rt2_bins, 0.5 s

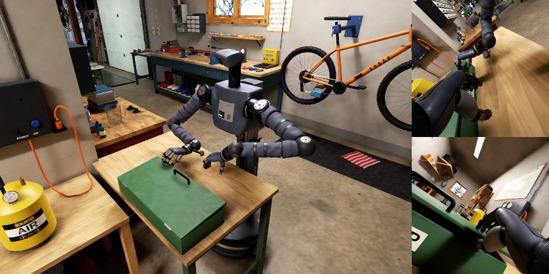R 509 -82 123, 79 0 -61, 61 0 79, 20, tips 15 29 125, 21 64 126, 4 64 126, -12 64 122, -27 66 110. L 371 163 153, 2 -17 -99, -15 97 -17, 62, tips 15 -8 125, 21 -85 126, 4 -85 125, -13 -86 122, -28 -88 110. Base. Camera 1134 964 926, -59 -67 -46, -74 67 -2

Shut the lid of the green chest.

0 126 128 119 129 126 128 212 129 129 128 128 128 128 128 128 128 128 128 128 128 128 128 128 128 128 128 128 128 89 128 128 128 128 128 128 128 128 128 128 128 128 128 128 128 128 128 128
